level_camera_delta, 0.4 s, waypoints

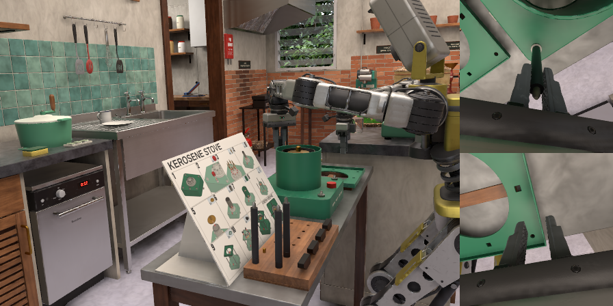R 468 339 1635, 0 100 0, 45 0 89, 26. L 172 271 1425, 0 100 0, -96 0 -27, 15. Base. Camera 1207, -1 20 98, 100 4 0

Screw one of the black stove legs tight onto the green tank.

R500500500 L500500501500603500485 B500500500
